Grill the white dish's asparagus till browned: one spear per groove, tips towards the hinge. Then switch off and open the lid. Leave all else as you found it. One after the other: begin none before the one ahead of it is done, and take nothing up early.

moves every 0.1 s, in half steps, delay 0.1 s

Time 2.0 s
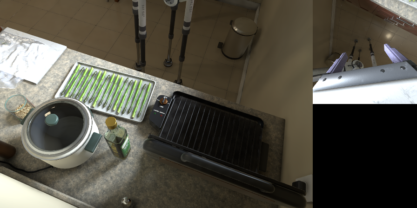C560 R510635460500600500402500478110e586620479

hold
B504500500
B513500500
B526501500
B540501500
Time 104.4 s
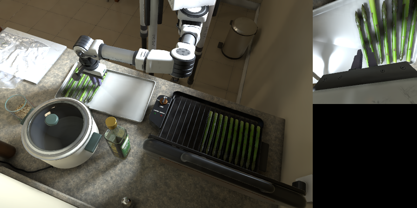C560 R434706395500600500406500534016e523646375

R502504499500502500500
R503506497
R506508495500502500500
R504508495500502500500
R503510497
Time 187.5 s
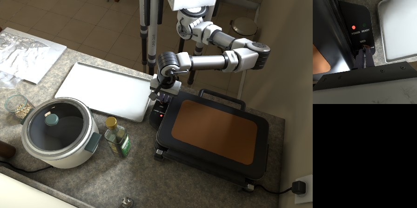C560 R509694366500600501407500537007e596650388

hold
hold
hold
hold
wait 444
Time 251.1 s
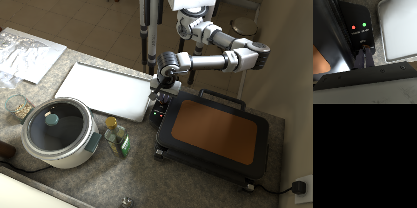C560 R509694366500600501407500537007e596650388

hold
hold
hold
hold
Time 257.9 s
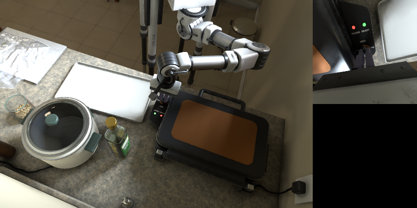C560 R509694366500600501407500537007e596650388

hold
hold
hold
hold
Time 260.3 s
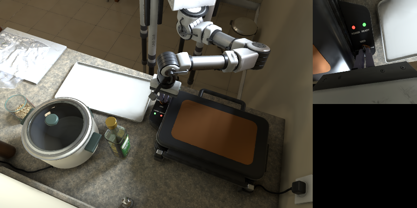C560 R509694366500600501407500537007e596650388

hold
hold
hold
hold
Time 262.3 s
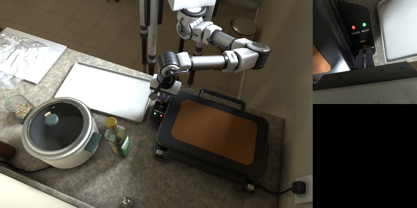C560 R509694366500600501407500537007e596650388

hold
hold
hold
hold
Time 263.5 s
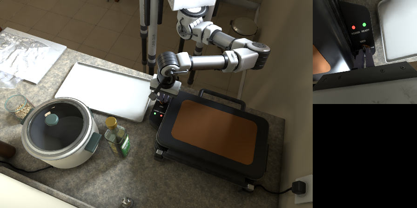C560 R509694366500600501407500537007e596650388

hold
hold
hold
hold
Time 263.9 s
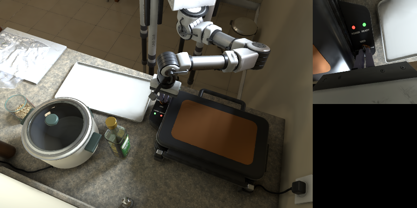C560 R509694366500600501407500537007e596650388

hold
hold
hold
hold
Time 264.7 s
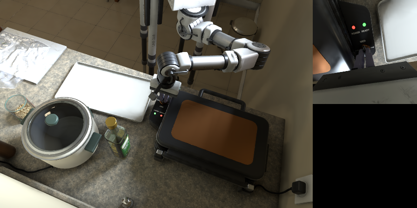C560 R509694366500600501407500537007e596650388

hold
hold
hold
hold
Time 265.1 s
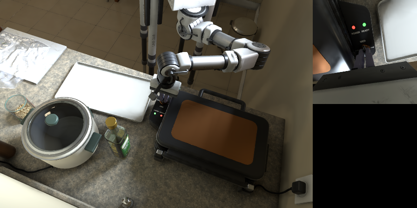C560 R509694366500600501407500537007e596650388

hold
hold
hold
hold
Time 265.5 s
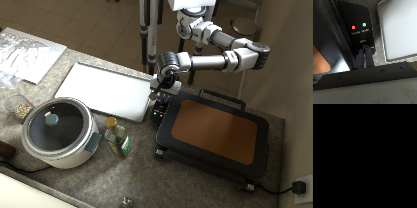C560 R509694366500600501407500537007e596650388

hold
hold
hold
hold
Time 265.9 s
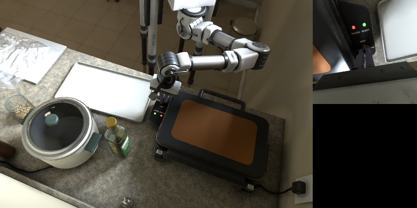C560 R509694366500600501407500537007e596650388

hold
hold
hold
hold
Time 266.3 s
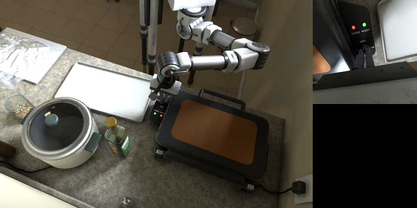C560 R509694366500600501407500537007e596650388

hold
hold
hold
hold
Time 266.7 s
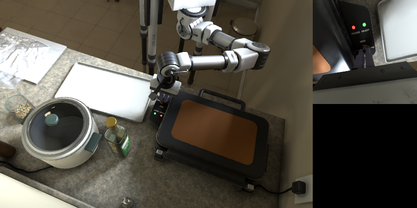C560 R509694366500600501407500537007e596650388

hold
hold
hold
hold
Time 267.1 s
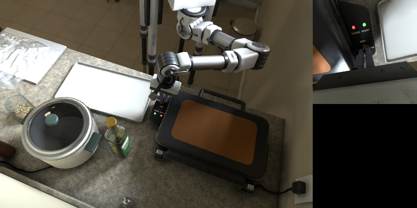C560 R509694366500600501407500537007e596650388

hold
hold
hold
hold
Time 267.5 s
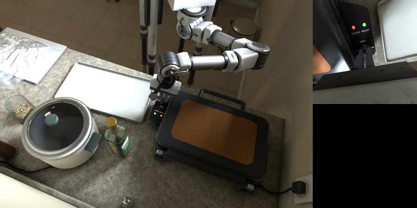C560 R509694366500600501407500537007e596650388

hold
hold
hold
hold
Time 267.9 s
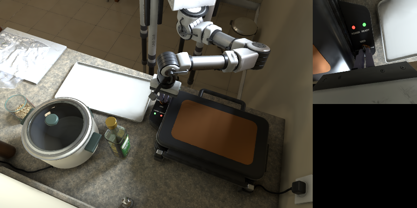C560 R509694366500600501407500537007e596650388

hold
hold
hold
hold
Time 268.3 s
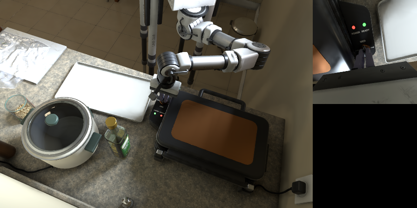C560 R509694366500600501407500537007e596650388

hold
hold
hold
hold
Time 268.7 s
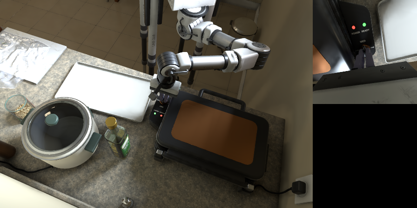C560 R509694366500600501407500537007e596650388

hold
hold
hold
hold
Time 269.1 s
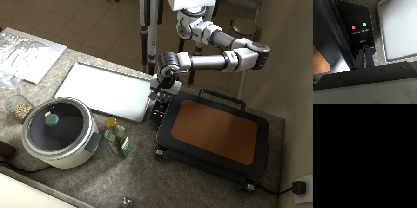C560 R509694366500600501407500537007e596650388

hold
hold
hold
hold
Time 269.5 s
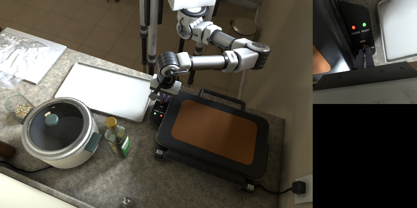C560 R509694366500600501407500537007e596650388

hold
hold
hold
hold
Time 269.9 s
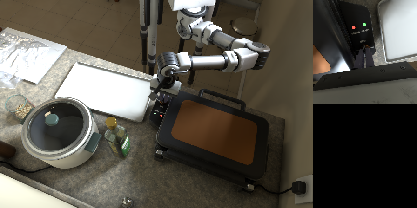C560 R509694366500600501407500537007e596650388

hold
hold
hold
hold
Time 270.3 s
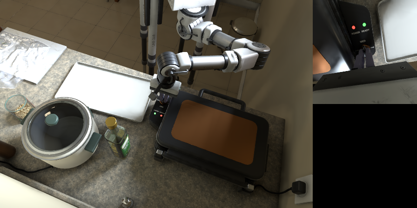C560 R509694366500600501407500537007e596650388

hold
hold
hold
hold
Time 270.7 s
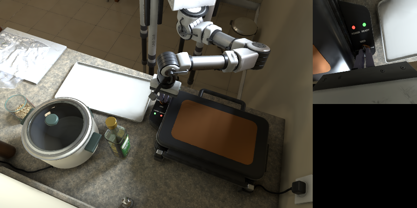C560 R509694366500600501407500537007e596650388

hold
hold
hold
R499500496500478500500
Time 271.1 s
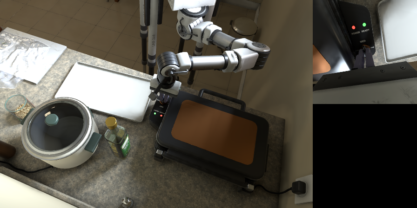C560 R509694366500600501407500537007e596650388

R499500496498454499500
R499500496498422499500
R501500496498400499500
R501500496498386499500
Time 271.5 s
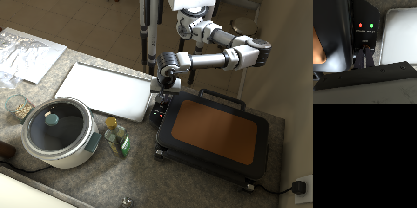C560 R509694366500600501400500493007e596646390

R501500496498384499500e499478510
R501500496498382499500e498486506
R501500496498382499500e499502498
R501500496498382499500e499492502
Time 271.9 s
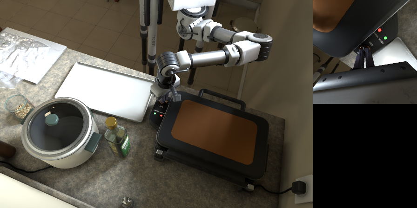C560 R509694365500600501435501424007e596642391

R501500496498384499500e501504498
R503500497498382499500e501494504
R503500497500382500500e501506498
R503500497500382500500e499496502
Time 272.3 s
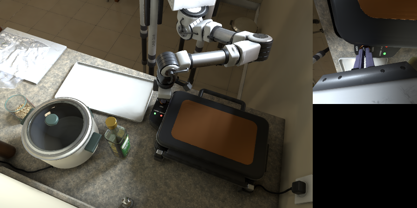C560 R509694365500600501509501400007e596642391

R502500499498384499500e499506498
R502500499498384499500e498496501
R502500499500388500500e502506499
R502500499500406500500e501504498
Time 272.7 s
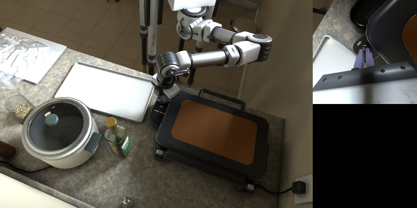C560 R509694365500600501576500436007e596643391

R502500499498432499500
R502500499499462498500
hold
hold
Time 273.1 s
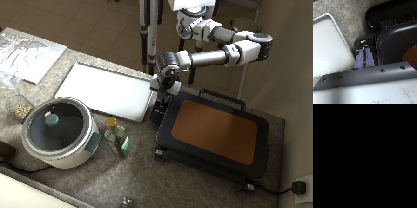C560 R509694365501600500593500463007e596642391

R502500499500500500500
hold
R502500499500498500509
hold
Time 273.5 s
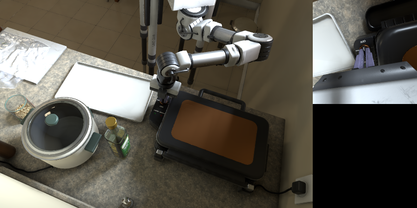C560 R509694365500600500593500463007e596642392

hold
hold
hold
hold
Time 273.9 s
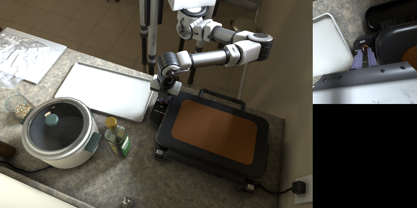C560 R510694365500600500593500463016e596642392

hold
hold
R499474504
R502446513500502500500
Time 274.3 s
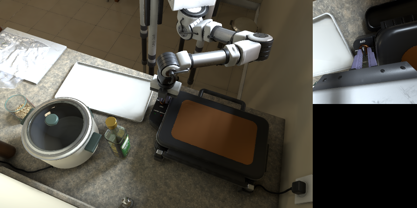C560 R509691365500600500593500463016e596641392

R516430546496510501500
R532434576491522502503
R552448578482544503500
R564462558476564503509e578544554
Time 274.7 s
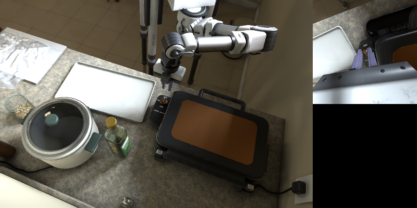C560 R515680377499600494586498450016e603638400

R578480533470574502500e586572556
R588490513467576499511e589568580
R595498496466574494500e589552609
R593502487464572489500e580564611
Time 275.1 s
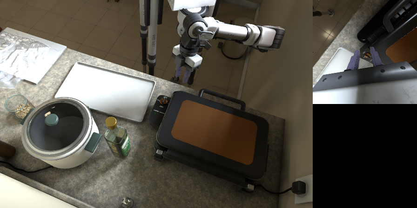C560 R532677380490596474551483416032e620650416

R592504483462572487500e564596594
R593504481461572483500e556608595
R593504479461570478500e545602605
R595504482459566476500
